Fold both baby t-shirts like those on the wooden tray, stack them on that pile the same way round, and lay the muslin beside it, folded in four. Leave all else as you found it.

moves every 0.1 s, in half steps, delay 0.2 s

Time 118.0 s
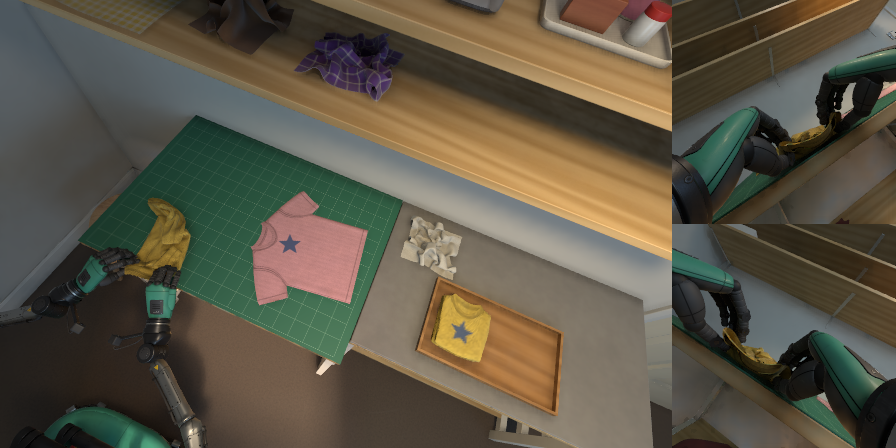C560 R400744336497547588499412547010t515533624i521558626m504558625r488558622l473560609e450740211 L376745342566547559465588469010t515466624i521442626m504441625r488442622l472440609e254756284

Rt501512496i500492498m500496499r500494500l500494500 L498498499t501486495i500508497m500504498
Rt501511496i500493498m500496498 Lm500503499
R500500500
Rt501511497i499493498m500497499l500499500 L500500500
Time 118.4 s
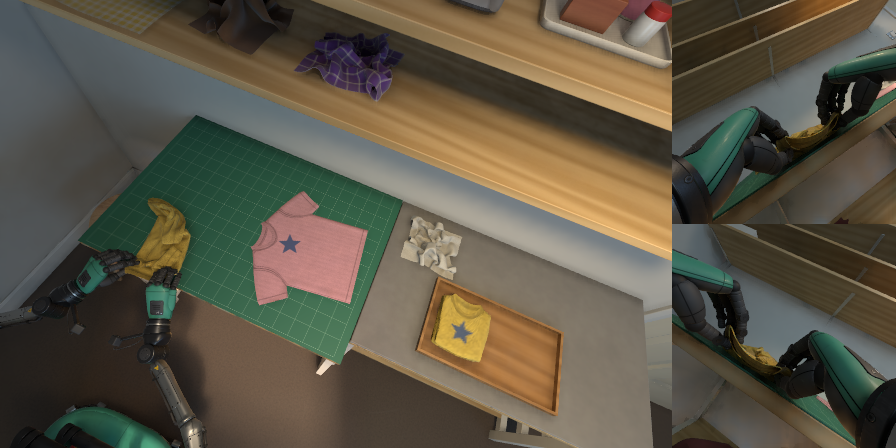C560 R400745336497547588499412547001t516539623i521554625m504555625r488552622l473554609e450740211 L376745342566547559465588469002t516461623i521445625m504444625r488447622l472445609e254756284

Li499506498
Rt501511496 Ll500501500
Rt501512496i500491497m500496499r500498500l500498500 Lm500502499
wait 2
R501490498498500499500m501496498 L499488502
R501480498497498498500e509478501 L501478503497502501500
R502470501e511472502 L501472503496502502500
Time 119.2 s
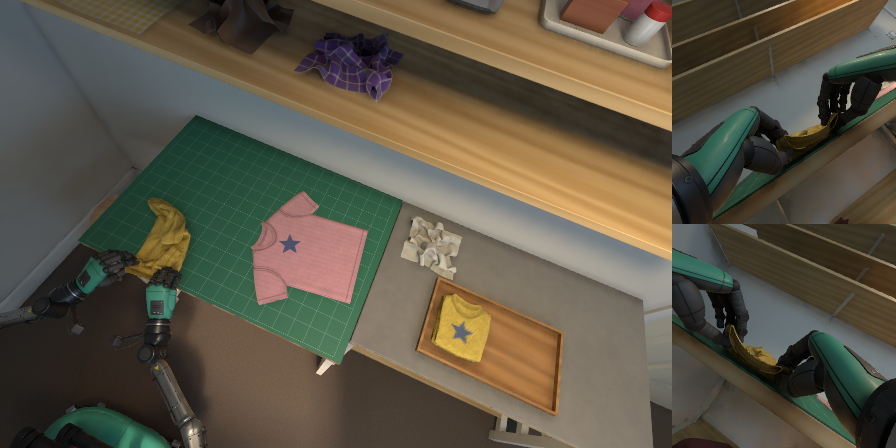C560 R400745336497547588499412547000t515539624i522554626m504554625r488549622l473550609e450740211 L376746342566547559465588469001t516460623i521444625m504445624r488448622l472447609e254756284

R502470501496498499500 L501470506497502505500
R502466501496496499500 L501466506497502505500
R503464499496496499500 L501464506497504505500
R503462499494496498500 L499460504498504503500
